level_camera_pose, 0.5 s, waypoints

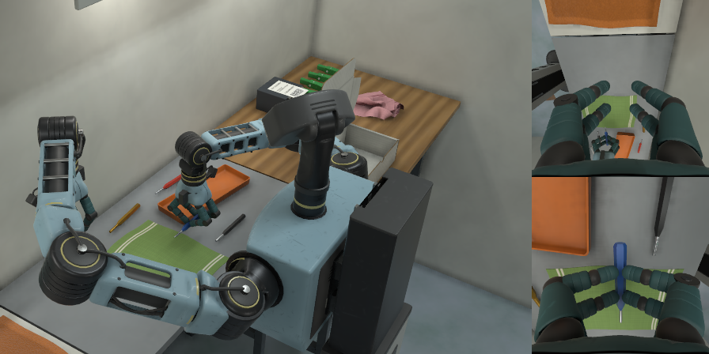R -103 1115 1382, 1 100 0, 86 -1 -51, 2, tips 19 -9 108, 19 9 108, -19 9 109, -19 -9 109. L -336 932 1125, 0 100 0, -85 0 53, 27, tips 19 22 131, 19 -22 131, -19 -22 131, -19 22 131. Base. Camera 1162, 4 57 82, 100 -7 0
R474779596501600500586499449002t500500500i500500500m500500500r500500500 L416733531500600500415500553027t500500500i500500500m500500500r500500500 B500500500

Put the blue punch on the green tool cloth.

R457786577501600500585500447000t500512490i500482483m500482482r500518483 Lt500499500r500501500
